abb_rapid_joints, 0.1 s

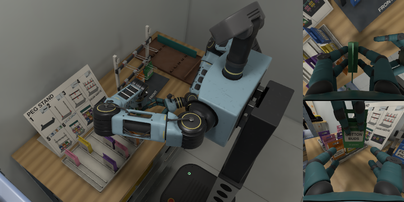R joints 52 39 -123 100 102 48 45, 392 -11 909, 64 74 -21, 76 -65 1, 77, tips 18 -46 131, 19 47 131, -19 47 131, -19 -46 131. L joints 88 29 -115 107 -112 56 -42, 443 48 962, 21 -14 -97, -62 -78 -2, 17, tips 19 16 130, 19 -17 131, -19 -18 131, -19 16 131. Torso joints 837. Base. Camera -84 669 2015, 36 -52 -77, -82 -58 0
T_ROB_R: MoveAbsJ [52.1,38.7,-123.2,100.1,101.7,47.7,45.2], vmax, fine, tool0;
T_ROB_R: g_MoveTo 76.7;
T_ROB_R: Set_thumb [18.2,-46.3,130.7];
T_ROB_R: Set_index [18.6,46.6,131.0];
T_ROB_R: Set_middle [-18.6,46.6,130.9];
T_ROB_R: Set_ring [-18.6,-46.0,131.1];
T_ROB_L: MoveAbsJ [88.4,28.9,-115.3,107.0,-112.2,56.0,-41.9], vmax, fine, tool0;
T_ROB_L: g_MoveTo 17.1;
T_ROB_L: Set_thumb [18.6,16.1,130.4];
T_ROB_L: Set_index [18.6,-17.2,130.7];
T_ROB_L: Set_middle [-18.6,-17.6,131.2];
T_ROB_L: Set_ring [-18.6,15.7,131.1];
Set_torso [836.7];
Set_base [0.0,0.0,0.0];

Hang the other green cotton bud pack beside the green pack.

T_ROB_R: Set_thumb [18.2,-46.9,130.6];
T_ROB_R: Set_index [18.6,46.4,131.0];
T_ROB_R: Set_middle [-18.6,46.3,131.0];
T_ROB_R: Set_ring [-18.6,-46.1,131.1];
T_ROB_L: MoveAbsJ [86.5,27.9,-116.1,107.5,-115.2,54.2,-40.7], vmax, fine, tool0;
T_ROB_L: g_MoveTo 2.3;
T_ROB_L: Set_thumb [18.6,10.7,128.5];
T_ROB_L: Set_index [18.6,-7.6,127.5];
T_ROB_L: Set_middle [-18.6,-7.5,127.8];
T_ROB_L: Set_ring [-18.6,5.6,127.1];
Set_base [0.1,0.0,0.0];
